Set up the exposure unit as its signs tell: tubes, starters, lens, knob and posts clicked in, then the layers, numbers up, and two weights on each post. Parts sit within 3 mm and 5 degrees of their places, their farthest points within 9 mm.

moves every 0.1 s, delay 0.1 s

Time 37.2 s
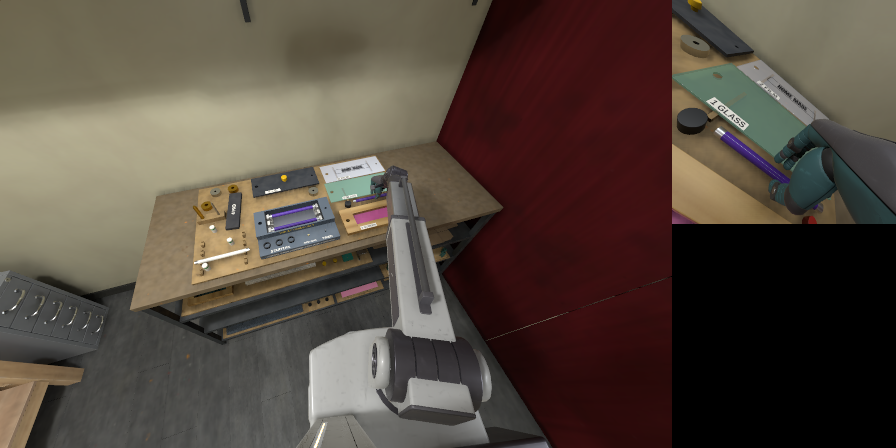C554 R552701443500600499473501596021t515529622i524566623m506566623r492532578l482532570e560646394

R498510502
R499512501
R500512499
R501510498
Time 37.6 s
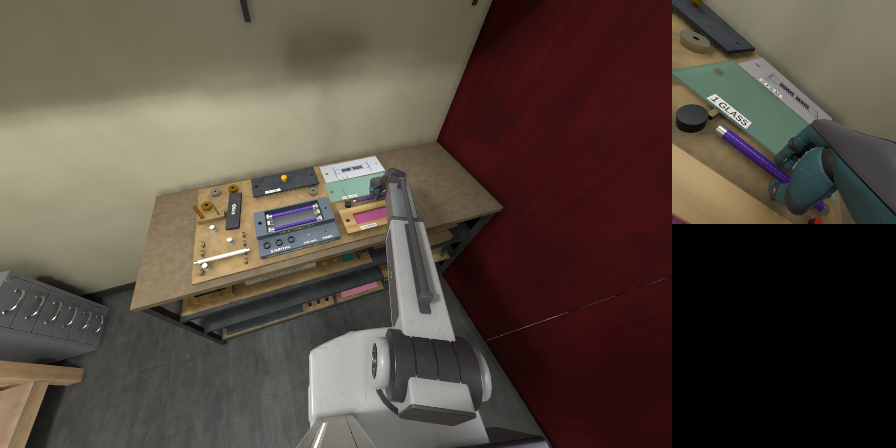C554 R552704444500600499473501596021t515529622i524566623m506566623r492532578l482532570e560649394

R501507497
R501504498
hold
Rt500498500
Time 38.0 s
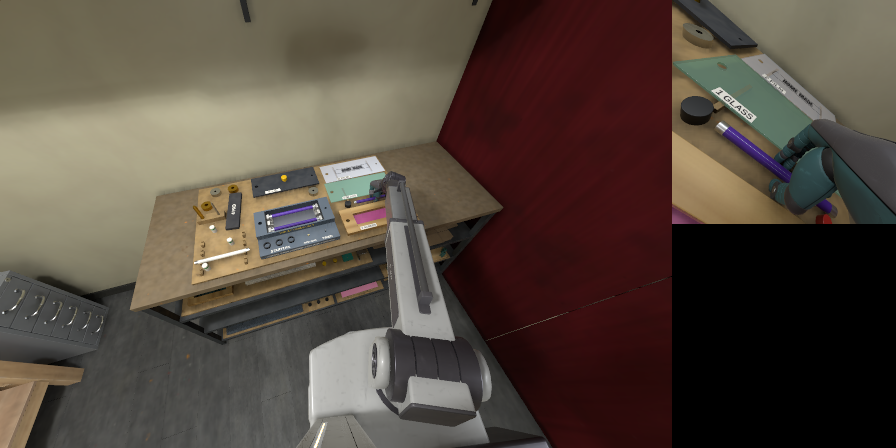C554 R552707443500600499473501596020t515530622i524566623m506566623r492532578l482532570e560651393

hold
Rt500501500i500496499m500499500
Rt500504500i500493499m500496500
hold
Rt500505500m500496500
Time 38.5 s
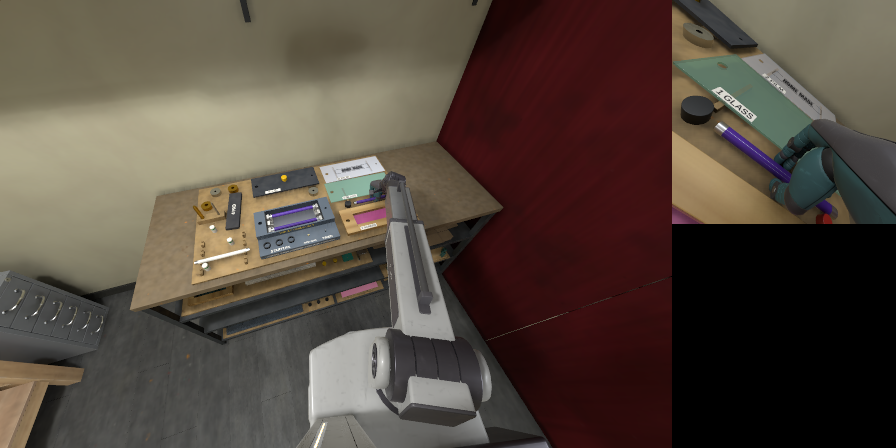C554 R552707443500600499473501596019t515531622i524564623m506565623r492532578l482532570e560651393

Rt500501500i499502501m500496501
Rt501507497i499498499m500498499r500499499l501500500
Rt502514495i498494499m500496498r500499496l501499497
Rt502519493i499491498m499493496l502499496
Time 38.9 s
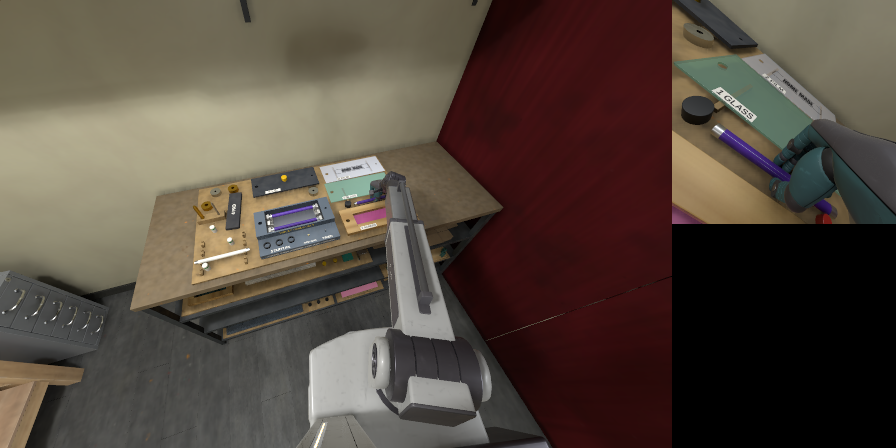C553 R549702442500600499474501597014t515532622i524561623m506561623r492532578l482532570e556647393

Rt502517494r500499496
Ri499491498m499491497r500499496l502500496
Rr500499496l501499496
Rt502517494r500499496
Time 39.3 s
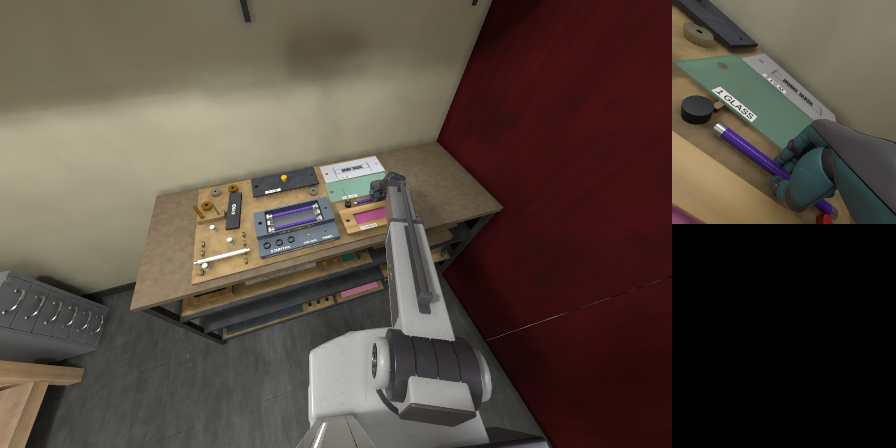C554 R552707443500600499473501596011t515534621i524560622m506561622r492530574l483531566e560651393

Rm500492496r500499496l501499496
R500499500r500499496l501500496
R500492500
R500481500r500499496l500500498
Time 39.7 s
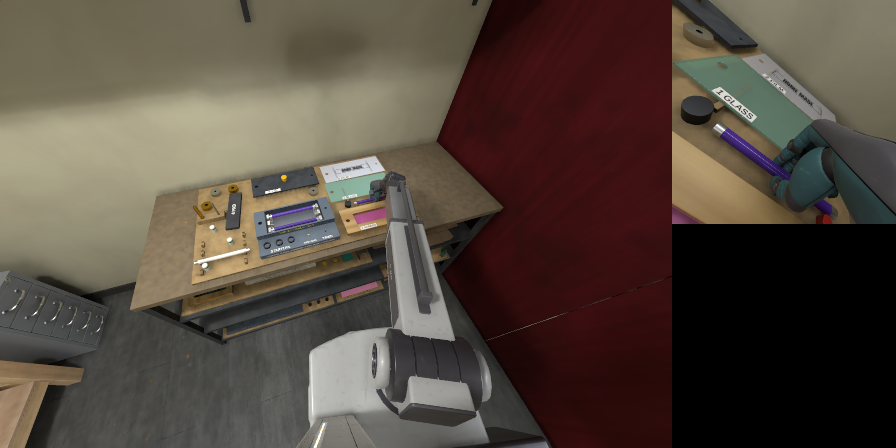C554 R552707443500600499473501596011t515534622i524560622m506560622r492529569l484530560e560651393

R495467499r500500496l500500498
R488459496
R474462491
R461472486500499500500r499500497
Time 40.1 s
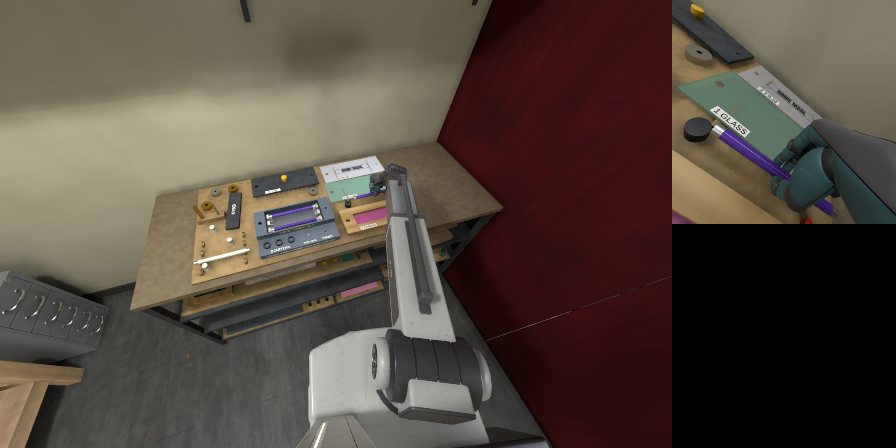C554 R550697442500600499473501596011t515534622i524559622m506560622r492528566l483530558e558640392

R453485482
R449495481
R448500481
R448501481500499501500
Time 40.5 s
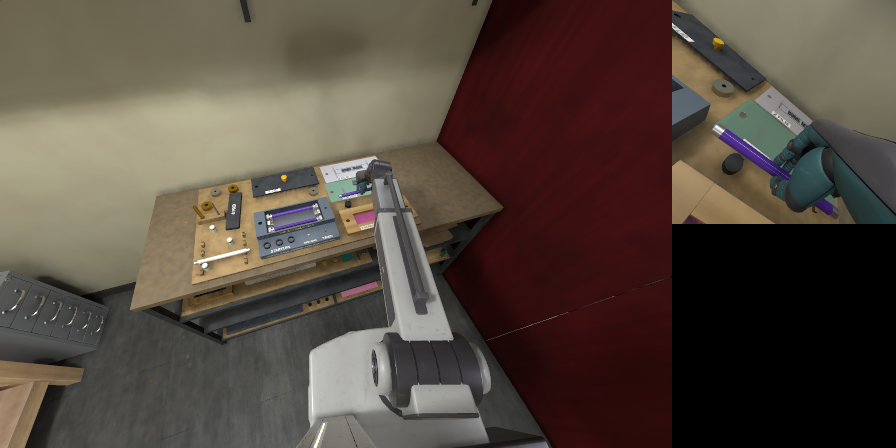C553 R527682434501600500473501596011t515534622i524559622m506560622r492528564l483530557e538629384

R448501481
R449501480
R449501480
R448501481500499500500
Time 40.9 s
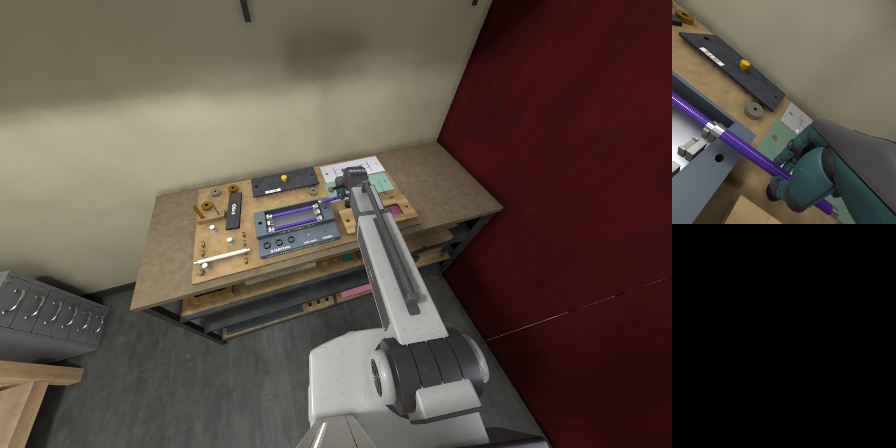C553 R507682427500600500473500596011t515534622i524559622m506560622r492528564l483530557e519629376

R448501481
R448501481
R448500481
R448500481499499501500
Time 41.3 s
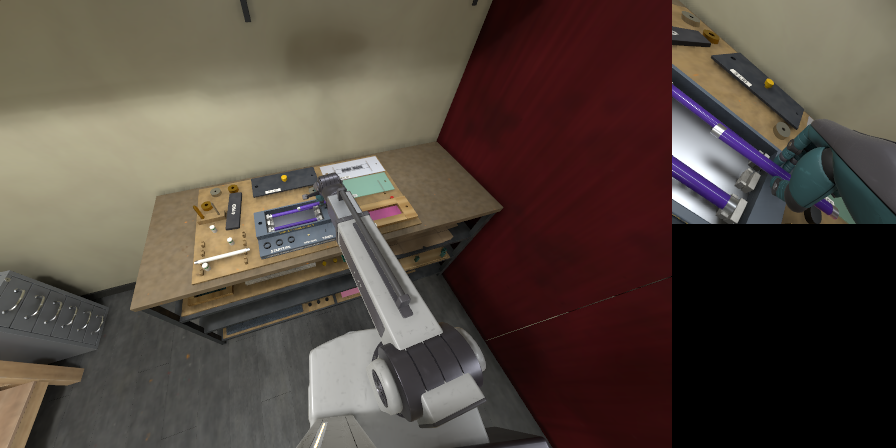C553 R481683417501600500472500596011t515534622i524559622m506560622r492528564l483530556e501630368

R449501481
R453503482
R468509487
R483514494
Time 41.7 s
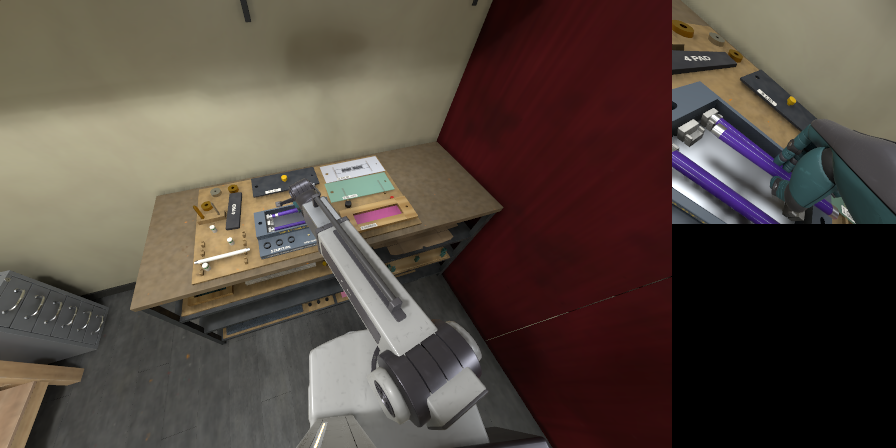C553 R461683410501600500471501596011t515534622i524559622m506560622r492528564l483530556e482630362

R494511498
hold
hold
hold
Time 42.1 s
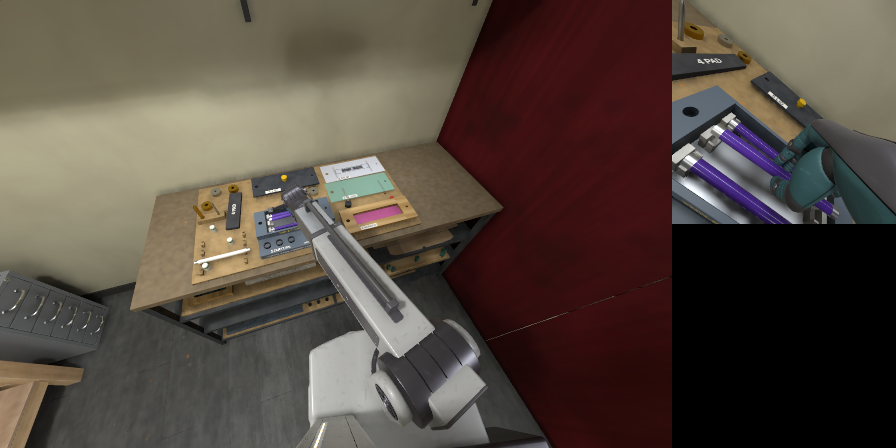C553 R454688407500600499471501596011t515534622i524559622m506560622r492528564l483530556e479634360

R501501501500502500500
R501504501500503499500
R501507501
R501508501500501500500
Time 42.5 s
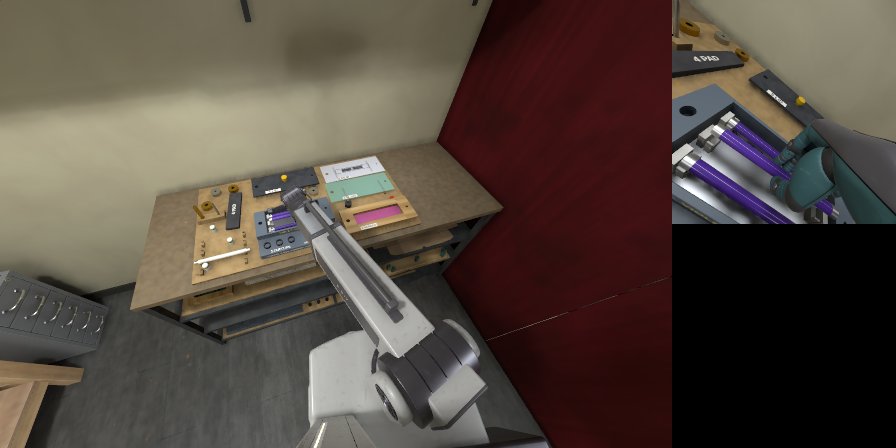C553 R454689407501600499474501596011t515534622i524559622m506560622r492528564l483530556e478634360

R501509500
R500510500
R500510501
R501508501
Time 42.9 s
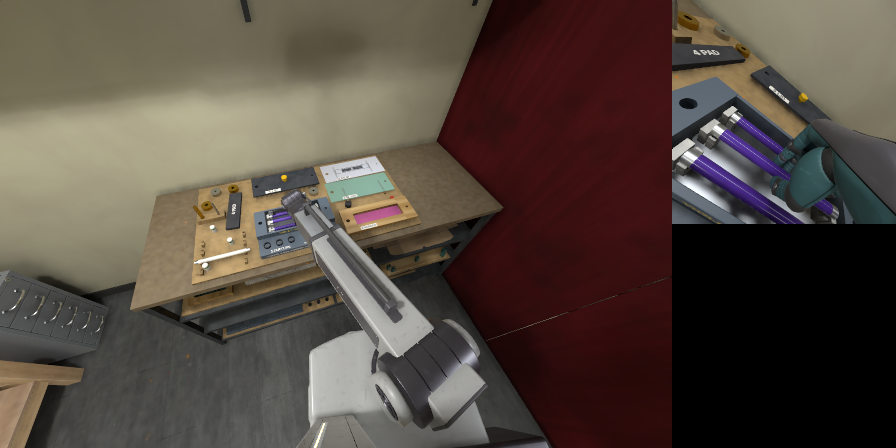C553 R454693407501600499474501597011t515534622i524559622m506560622r492528564l483530556e478638360

R501505501
hold
R501500500t501517493m500493497
hold
Rt501513495i499494498m500494497
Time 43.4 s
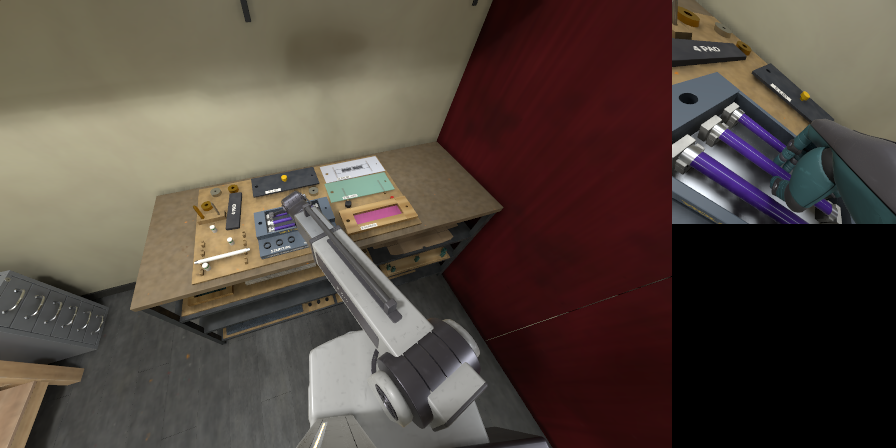C553 R454695407501600499474501597011t515534622i524559622m506560622r492528564l483530556e478640360

Rt500504499i500498500m499498500r500500499
Rt500499500i500501500m499500500r500500501
Rr499500500
Rt500499500m500501499r500500499
Rt500499500i500501500r500500499
Rt500497500i500503501m500503500
Rt500495500i500507500m500505500r500500503l500500502
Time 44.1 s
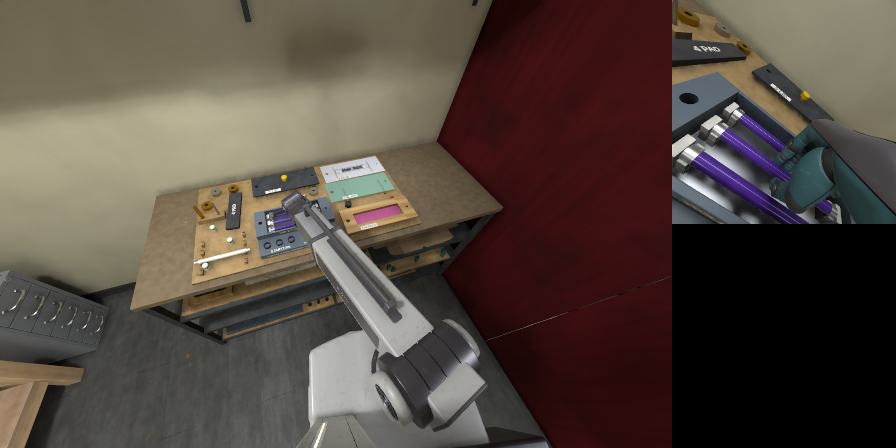C553 R454695407501600499474501597015t515532622i524561623m506562623r492528565l483530557e478640360

Rt500496500i500506500r500501506l500501508
Ri500503500m500502500l500500507
R501499501r499502509l499501510
R501494501
